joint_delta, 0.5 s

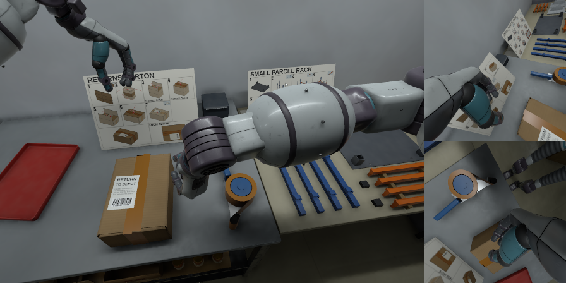R joints 97 38 -96 135 53 -72 -99, 521 38 267, 76 43 -49, -52 -5 -85, 22, tips 21 37 153, 30 79 155, 6 79 155. L joints 100 47 -69 93 87 -83 11, 738 192 412, -30 7 -95, -76 58 28, 41, tips 22 -27 154, 30 -89 155, 6 -89 155. Torso joints 507. Base. Head -8 49. Camera 175 -10 755, 66 -9 -75, -13 -99 0

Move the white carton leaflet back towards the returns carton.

R498500499499499502499499t500500500i500500500m500500500 L558306438155422443604501t500500500i500500500 T501 B500500500
